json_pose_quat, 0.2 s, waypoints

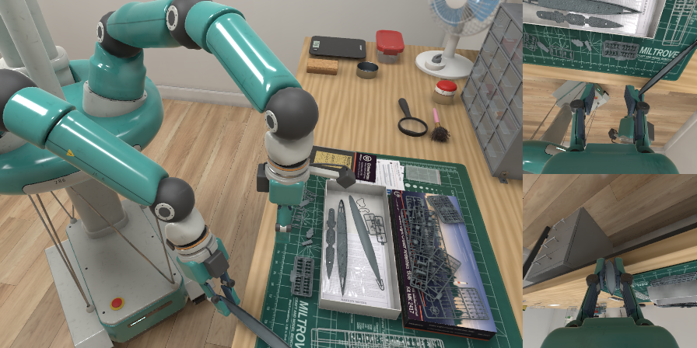R 670 113 762, 42 12 -90, -28 96 0, 14. L 657 248 886, 0 0 -100, 77 -64 0, 50. Camera 978 -24 1402, -60 41 -69, 57 82 0
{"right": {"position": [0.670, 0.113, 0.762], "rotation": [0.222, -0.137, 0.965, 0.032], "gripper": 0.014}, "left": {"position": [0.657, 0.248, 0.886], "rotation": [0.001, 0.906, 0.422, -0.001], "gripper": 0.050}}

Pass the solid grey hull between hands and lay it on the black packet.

{"right": {"gripper": 0.008}}
